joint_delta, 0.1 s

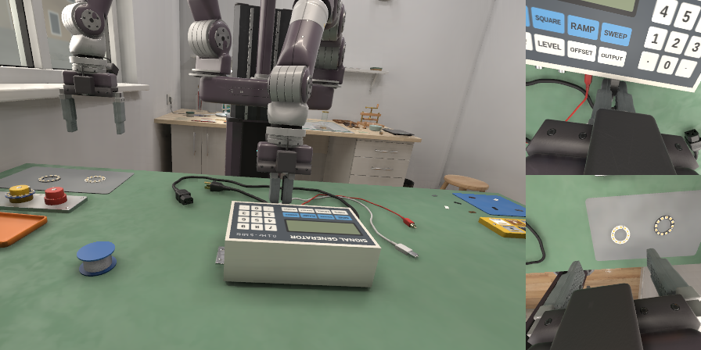R joints 47 19 36 99 0 25 -47, 302 -445 135, 0 0 -100, 0 -100 0, 94. L joints -27 68 7 65 -5 33 24, 548 -47 44, 13 -2 -99, -12 -99 0, 11. Torso joints 737. Camera 1002 -168 266, -93 17 -32, 16 98 8

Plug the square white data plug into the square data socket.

R500500500500500500501500 L501501497495498502501490
